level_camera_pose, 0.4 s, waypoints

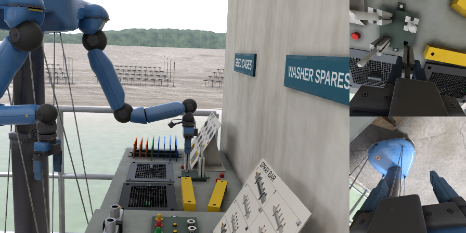R -457 464 1341, 0 100 0, -37 0 -93, 94. L 80 484 1800, 0 100 0, 3 0 -100, 25. Base. Camera 1459, 1 17 99, 100 -4 0
R386616585500600500463500407094 L520621700500600500503500400025 B500500500

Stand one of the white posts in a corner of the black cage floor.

L498620666500600500505500400014
